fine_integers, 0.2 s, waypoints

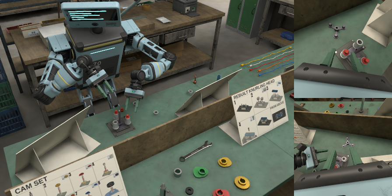R 548 -143 298, 63 30 -72, 44 -90 1, 42. L 541 -6 124, 47 -51 -73, -74 -68 0, 48. Base. Camera 1640 -552 1130, -69 41 -60, 51 86 0
54841,-14314,29798,-26982,-6233,-11006,4163,54098,-590,12444,24459,-10725,9745,4752,0,0,0

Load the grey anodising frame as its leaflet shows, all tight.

49919,-9616,22754,-25874,-8623,-10292,4163,54165,9191,14612,24876,-10101,9918,4752,-15,5,0
